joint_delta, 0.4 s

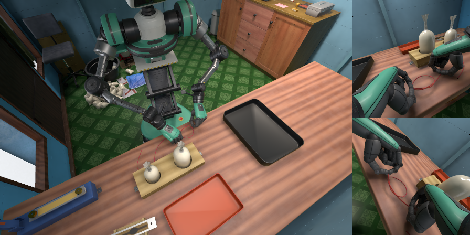R joints 59 35 -71 86 59 -43 8, 559 -41 5, -1 10 -99, 75 66 6, 0, tips 18 40 106, 19 51 108, 6 43 70, -10 40 62, -21 39 56. L joints 31 42 -52 110 11 -46 77, 521 72 20, 19 -43 -88, -98 -9 -17, 0, tips 18 -41 107, 20 -51 109, 7 -45 63, -10 -43 56, -22 -42 51. Torso joints 236. Base. Camera 1000 -140 796, -59 15 -80, 31 95 -5

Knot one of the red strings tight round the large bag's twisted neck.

R468527525556377499650500t501508495i502492494m500500496r500500496l500501497 L444508557527480560575500t500490494i501509494m500500501r500500500l500500500 B500500500
